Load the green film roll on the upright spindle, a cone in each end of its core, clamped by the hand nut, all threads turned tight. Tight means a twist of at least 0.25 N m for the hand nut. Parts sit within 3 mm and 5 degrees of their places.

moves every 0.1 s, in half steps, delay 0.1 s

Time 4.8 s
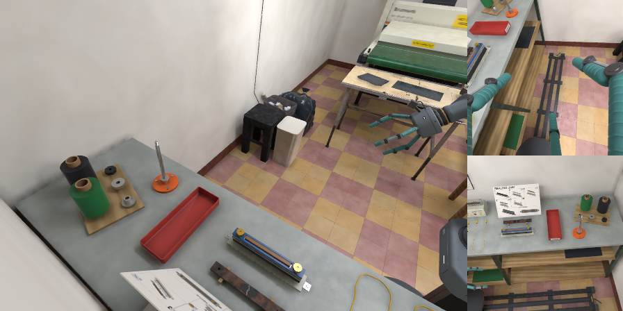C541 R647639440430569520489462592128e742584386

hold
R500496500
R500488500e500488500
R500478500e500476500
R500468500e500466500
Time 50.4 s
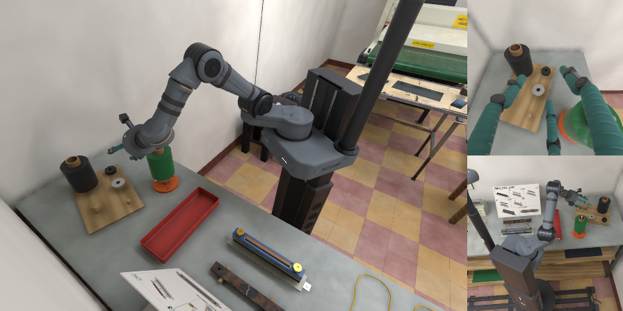C541 R398645427434560545509447584078e480559418

R476526497525478485500
R471540494524478487500
R468552495524478487500
R470562496523478486500
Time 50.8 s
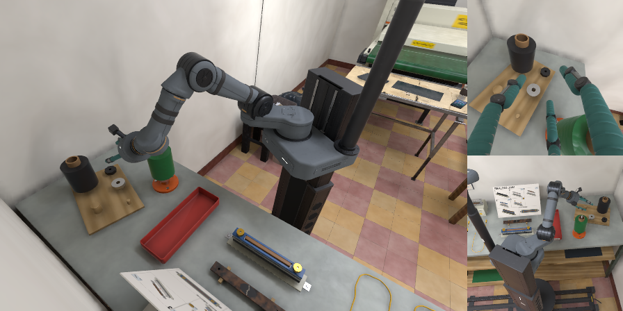C541 R392653426433559546486430570078e475564415

R474566496524478484500
R480570498525478485500
R488574497524478487500
R494576499522480487500
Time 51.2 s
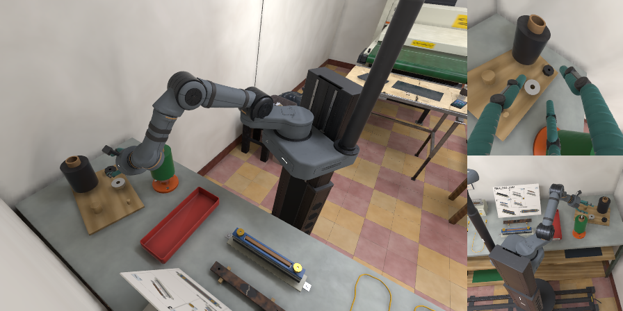C541 R387668425433558546467421552078e467576411

R499574497522480487500
R500558500518484490500
R501540498511488493500
R500520500505494496500
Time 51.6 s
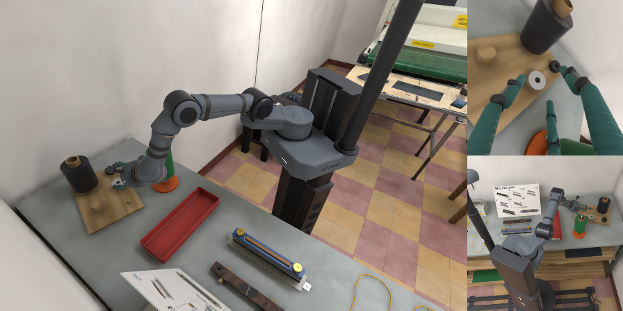C541 R386682425432557546454418534078e463589408

R500506500
hold
hold
R490510508
R476520516
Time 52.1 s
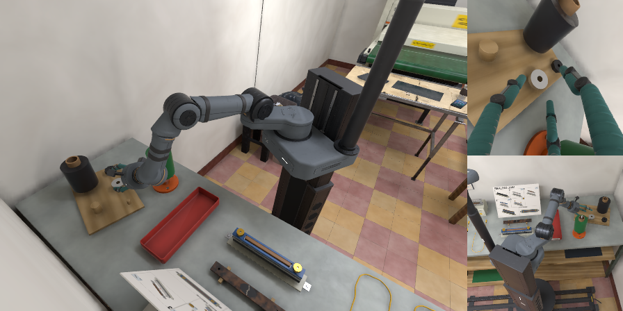C541 R386683425432557546453418532078e463591407

R469526521
R467530520
R474526517
R478522513
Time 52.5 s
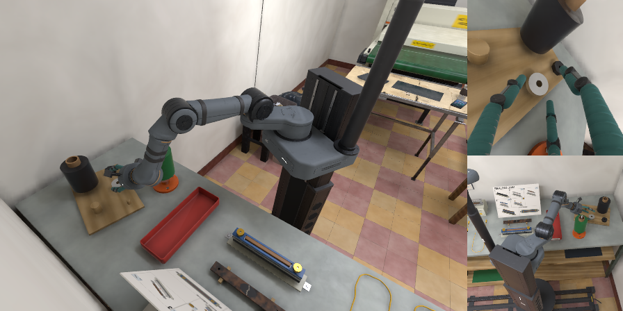C541 R380689429433558546452418533078e460598410

R482520510
R485518510
R491510507
hold
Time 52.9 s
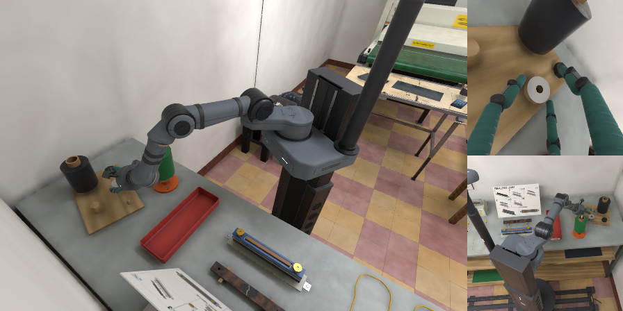C541 R376693432433558546453418533078e458604412

R500500500
hold
R500502500500500500460
R500500500500500500460
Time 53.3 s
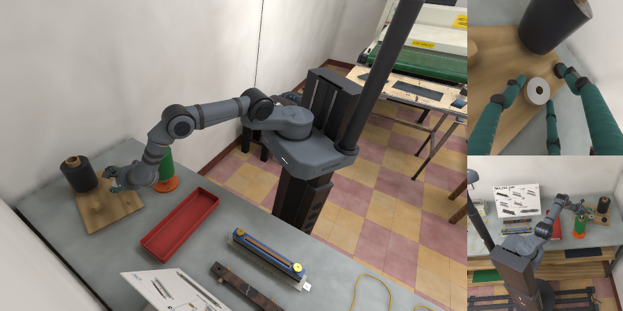C541 R376694432432558546453418533078e457604413

R500500500500500500460
R500500500500500500460
R500500500500500500460
R500500500500500500460
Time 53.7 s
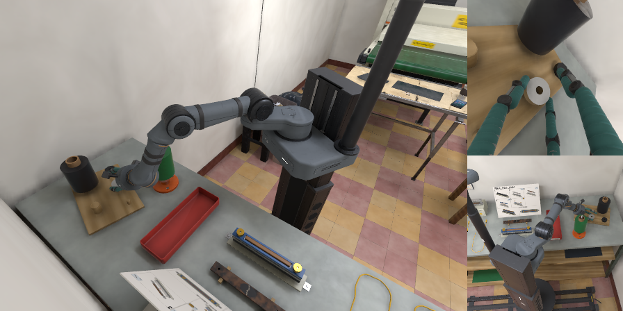C541 R376694432432558546453418533064e457604413

R500500500500500500460
hold
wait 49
R500482500
R498462499
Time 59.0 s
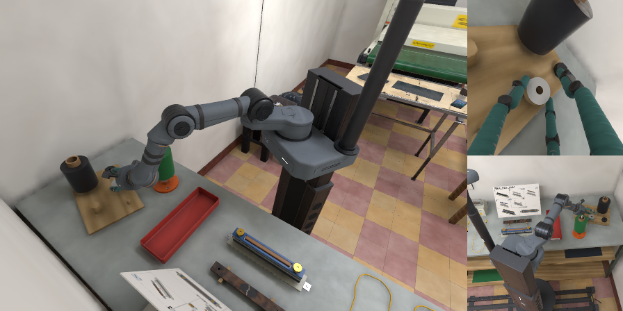C541 R376694432432558546453418533063e457604413

R500446500
R503436502500502500500e509448508
R508422502
R514410504500504500500
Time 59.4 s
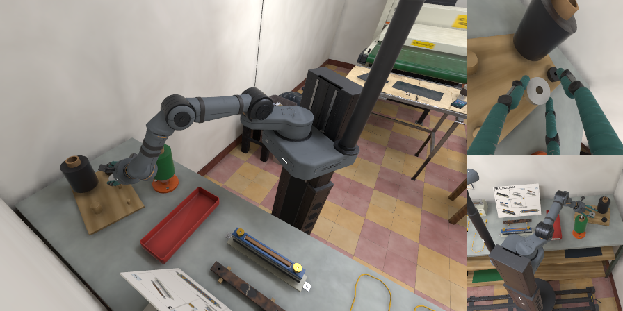C541 R376683432432558546453418533063e459595414

R524404507501506498500
R534404509503506499500
R545408511502508501500
R552414515500512500500
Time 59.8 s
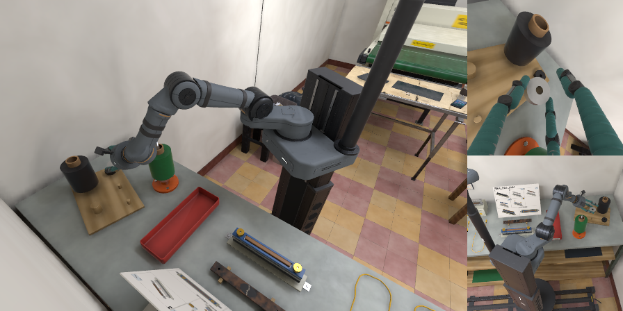C541 R381663433434558548453418534063e464576416

R560420517501514498500
R568428515501514498500
R574434517502514501500
R579438520502512501500
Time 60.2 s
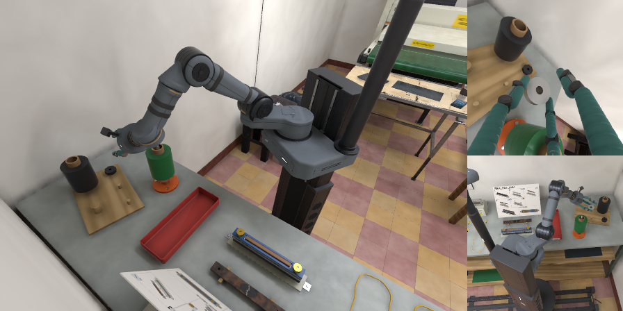C541 R392647436437558552455419537063e475560418

R578442521501512498500
R572448520501512498500
R557460513503510499500
R540472508
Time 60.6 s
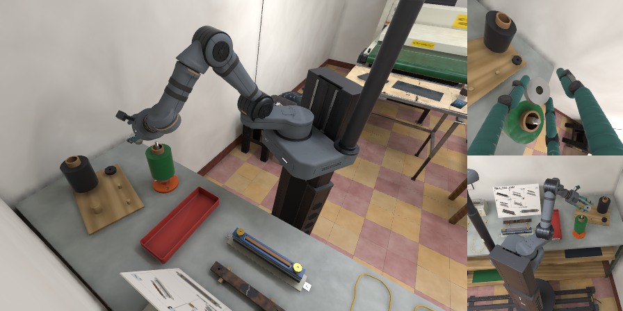C541 R410632440441558557459418541063e487548421

R520486505500504500500
hold
hold
hold
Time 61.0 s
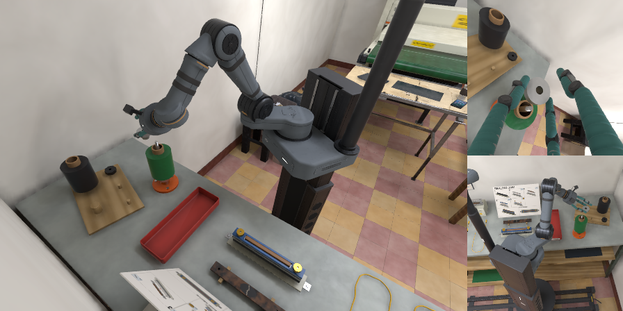C541 R416629442443558559460418542063e491545423

hold
hold
hold
hold
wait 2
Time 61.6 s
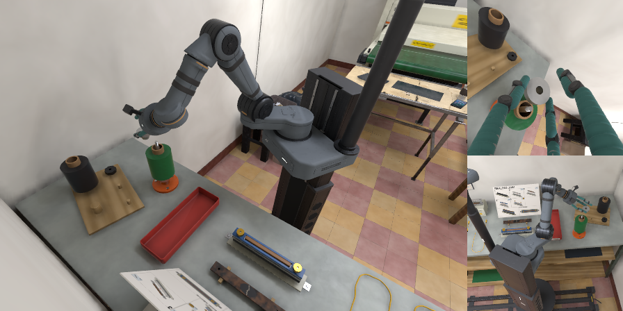C541 R416629442443558559460418542063e491545423

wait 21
R518502501
R536506503
R542510504
R539516505501502498500
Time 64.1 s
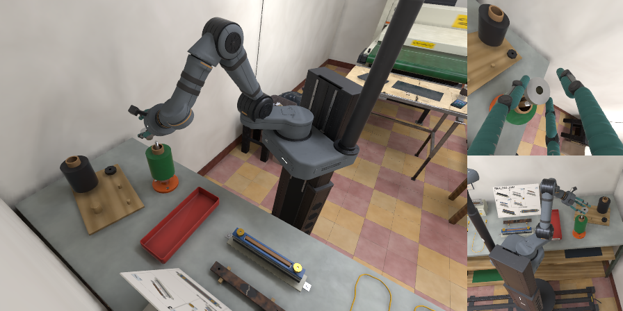C541 R419630442443557558460418542063e493544423

R524522503
R509526501e490514497
R500530500
R499528502
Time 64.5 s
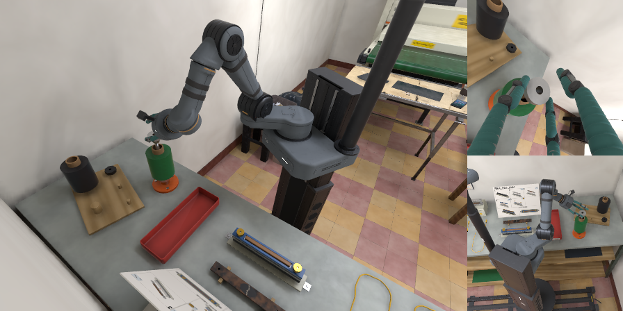C541 R425634442443557559460418541063e493545422

R500528500
R501528498
R501528498
R500528500
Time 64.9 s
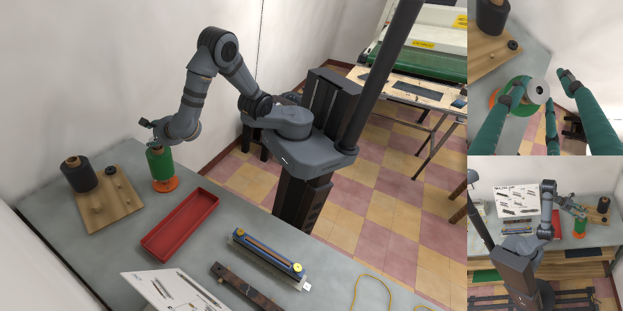C541 R425641443443557559461418541063e490548419

R502526501
R502524501
R502514501
R502504501500500500515
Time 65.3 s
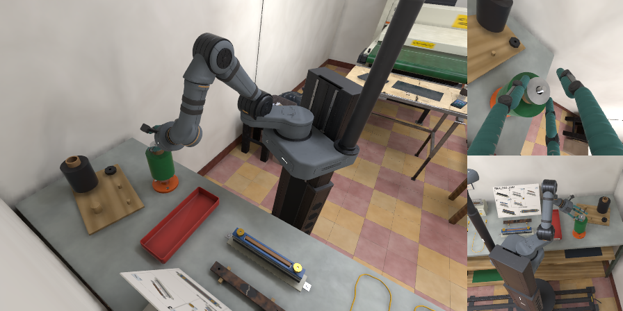C541 R425646443443557559460418541063e487552417

hold
hold
hold
hold
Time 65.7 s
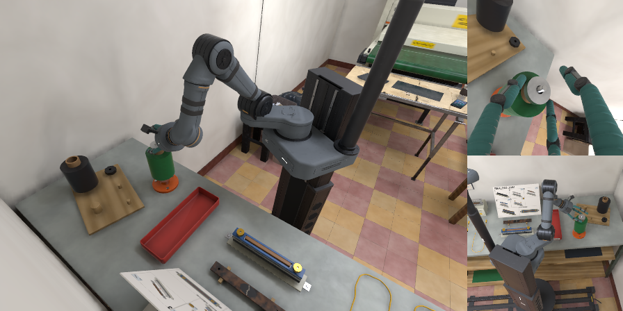C541 R425647443443557559460418541078e487552417

hold
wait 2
R502476497
R505450491498500499492
R503438490488506500500
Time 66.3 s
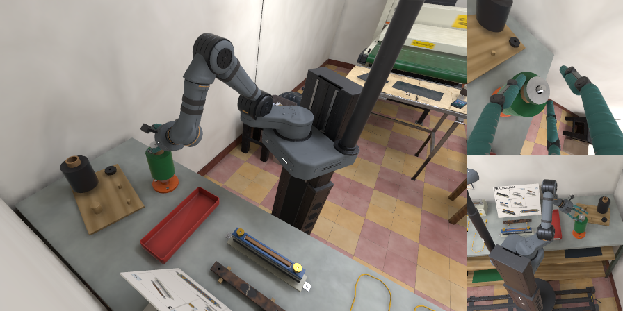C541 R425645442443557559460418541078e488551417

R496440491478512501500
R487458490473518502500
R480478486471520501500
R482492484469520500500
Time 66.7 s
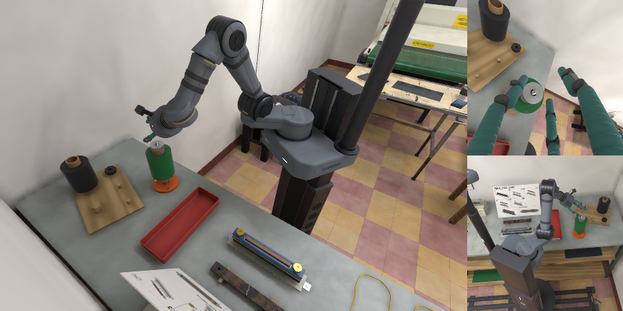C541 R425633440448565555465425556070e495543425

R487500487469520500500
R489502491469522500500
R487504490471524499500
R484508488472524497500
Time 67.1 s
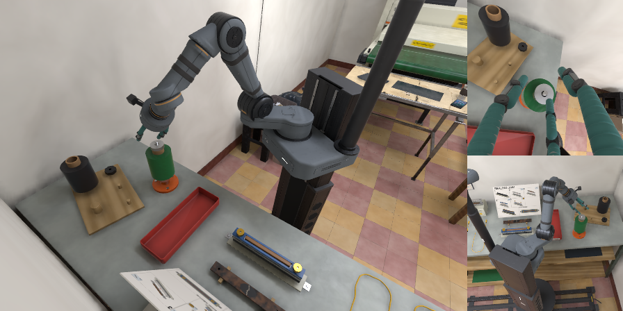C541 R422632437456577546476441577070e494542429

R482512487473524498500
R480512486473524498500
R482512484474524496500
R482510484474526493500
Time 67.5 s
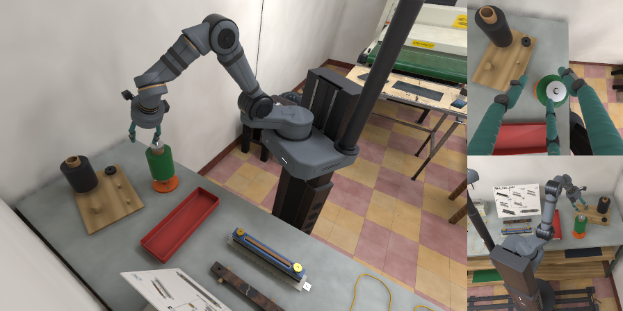C541 R418635434466587536490459591070e490544431

R480512483474526493500
R479512485475526494500
R480512486478528494500
R482512484479528492500
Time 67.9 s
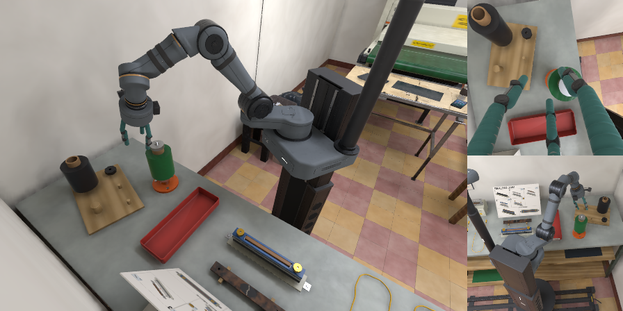C541 R414637431477594524508477597070e482548432

R480512483477528491500
R480512483478528489500
R482512484481528489500
R482512484483528490500
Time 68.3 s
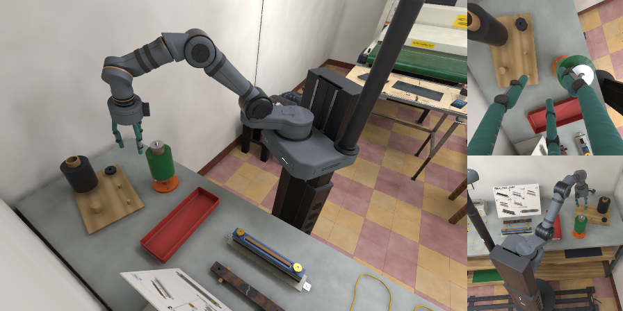C541 R409640427489599513529491595070e473555433

R483510485483526490500
R486508489487520490500
R489506491491514492500
R494504494495508497500
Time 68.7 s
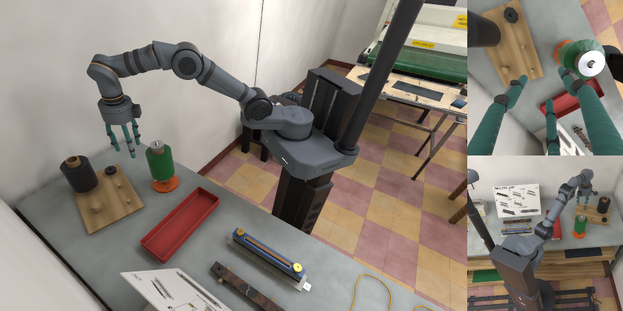C541 R406642424499600502546499589070e464564433

hold
hold
hold
hold
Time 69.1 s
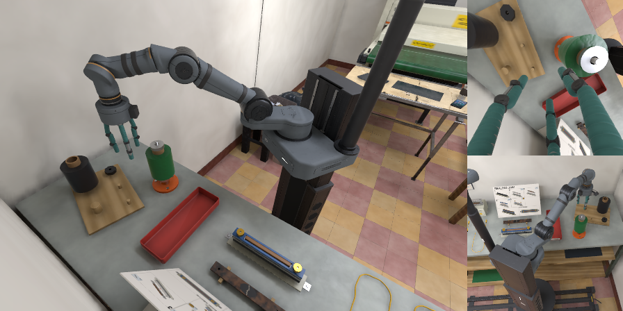C541 R405642423500600500549500587070e463567434

B504494500
B510483500
B517471500
B523462500
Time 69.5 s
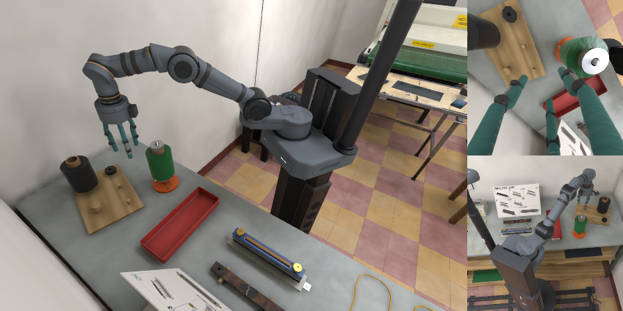C541 R403642424500600500549500587070e460566436

R494504506 B528455500
B530450500
B531448500
B531450500
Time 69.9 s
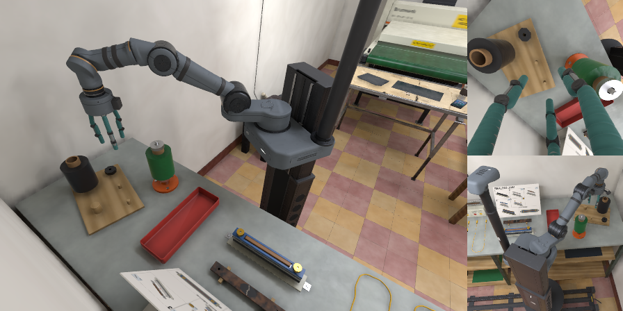C541 R384642437500600500549500587070e441566448

B528454500
B523460500
B518469500
B512481500
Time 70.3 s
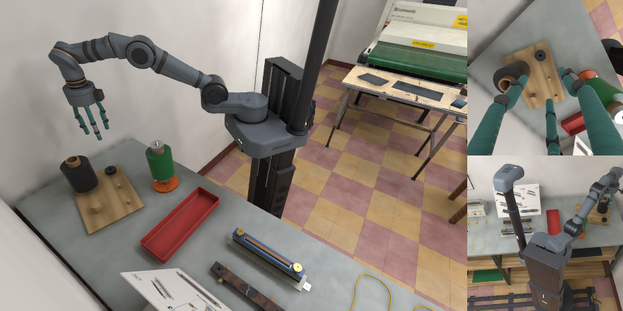C541 R363643451501600500549500587070e421566462

B505492500
hold
hold
hold
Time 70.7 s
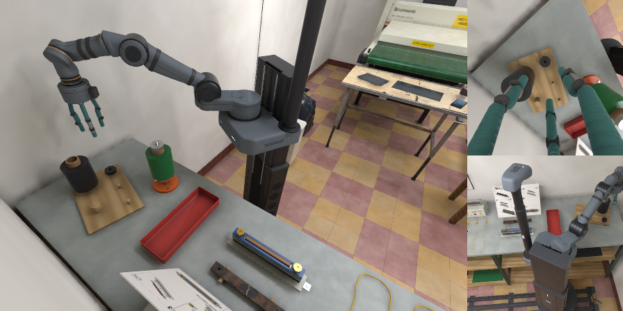C541 R358642455501600500549500587070e416567465

hold
hold
hold
hold
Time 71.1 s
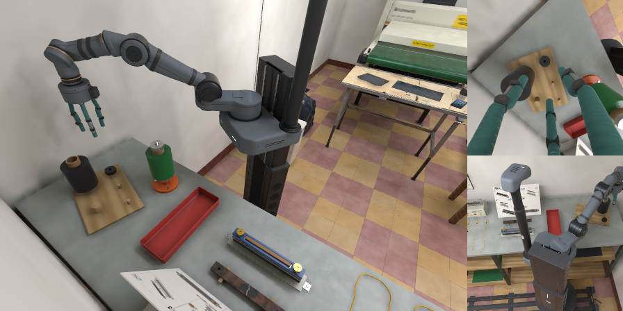C541 R359642455500600500549500587070e417566465

R500524500500500500491
R500550500
R498570499
R498580499
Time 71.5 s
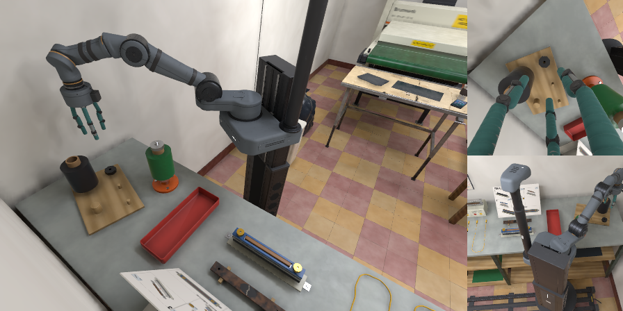C541 R359648455500600500549500587063e416567465

R500586500
R500586500
R498586499
R498586499
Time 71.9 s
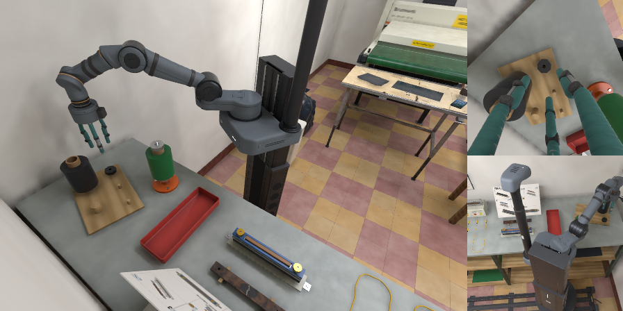C541 R359666455501600500549500587061e413573465

R498588499
R499584502
R499574502
R497564501
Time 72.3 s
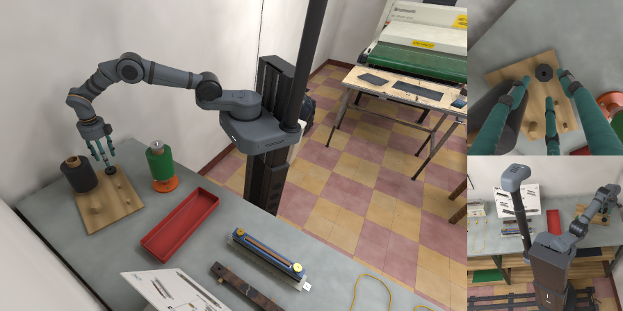C541 R359685454501600500549499587061e409583464

R498552499
R500542500
R500536500
R500532500
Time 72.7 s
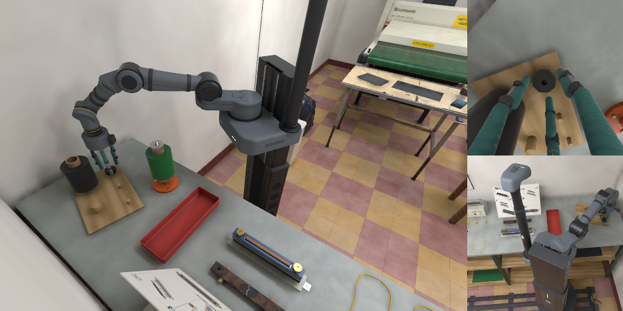C541 R359697454501600500549500587061e407592464

R500518500
R498506499
hold
hold
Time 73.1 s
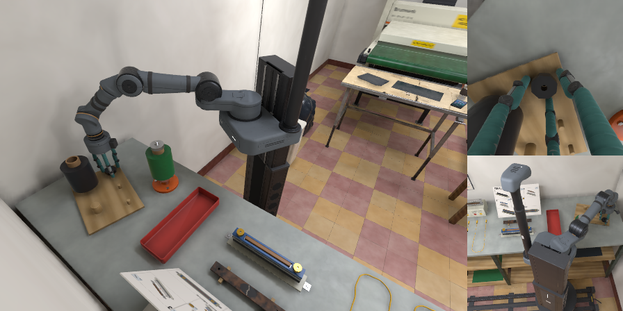C541 R359702454500600500549500587061e406595464

R500500500500500500460
R500500500500500500460
R500500500500500500460
R500498500500500500460
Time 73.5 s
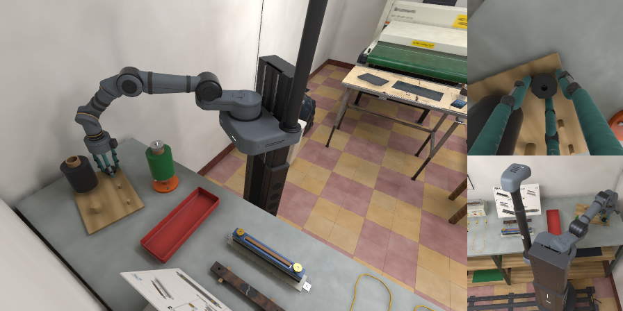C541 R359702454500600500549500587054e406595463

R500500500500500500460
R502500501500500500490
R502500501500500500490
R502500501500500500490
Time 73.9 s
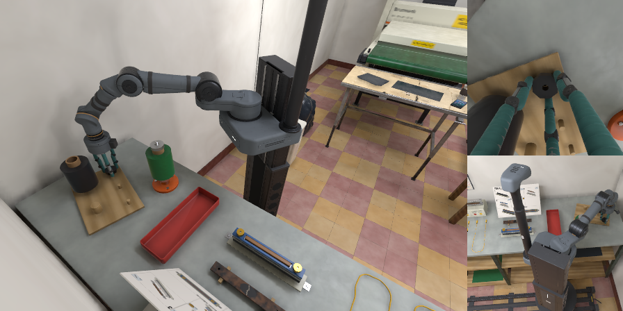C541 R358702454500600500549500587048e406595464

hold
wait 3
R502480501
R503458499
R505434499500498500500
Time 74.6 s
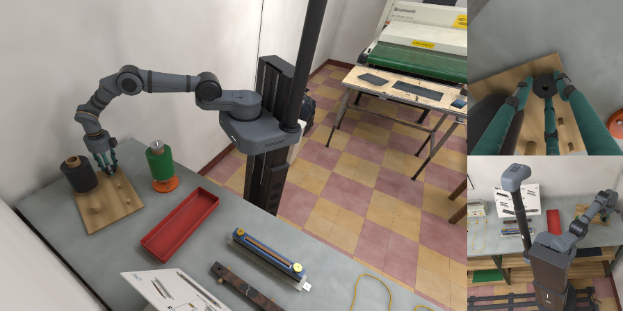C541 R359699454500600500549500587048e406593464

R509418496
R522408495
R536406491501496498500
R551410484501494498500
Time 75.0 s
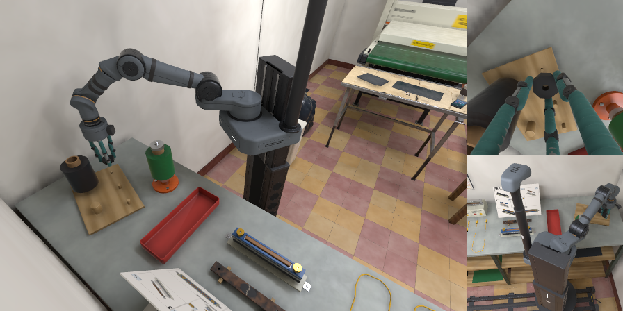C541 R361684454499600500548501588048e411579464

R565418481501492498500
R576426478501492498500
R582432477499492497500
R584436476500492496500
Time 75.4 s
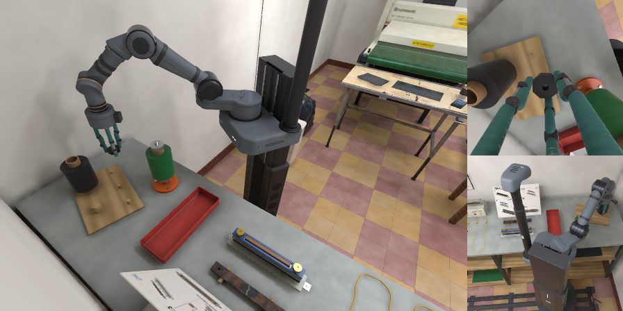C541 R375666450498600500543501590048e423560464

R584438476500492496500
R584440473501494498500
R584438473501494498500
R585438474500492496500
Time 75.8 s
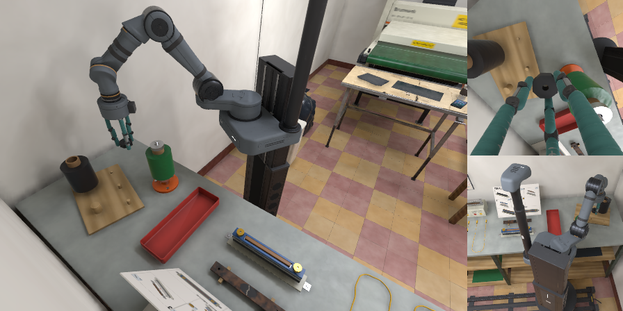C541 R395650444498600500538501592048e439546464

R584438476500492496500
R584438476501492498500
R585440474501494498500
R584454473502494497500
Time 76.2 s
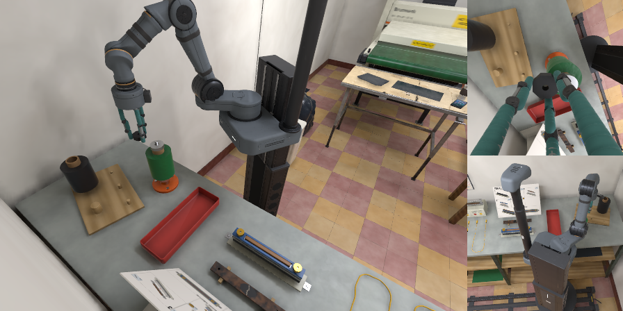C541 R414636439498600500533501594048e457537467

R577476476500492496500
R550508483499494497500
R521530492
R507524497
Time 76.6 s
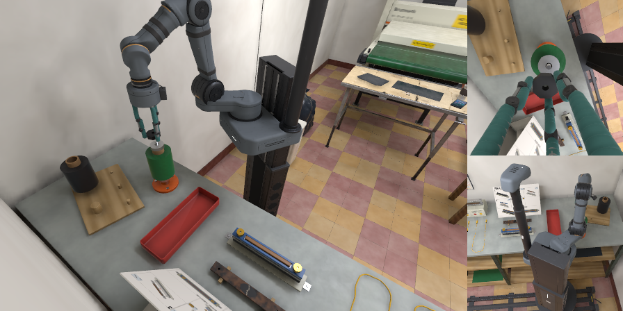C541 R427634435499600500529500596048e468534469

R501508498500498500500
hold
hold
hold
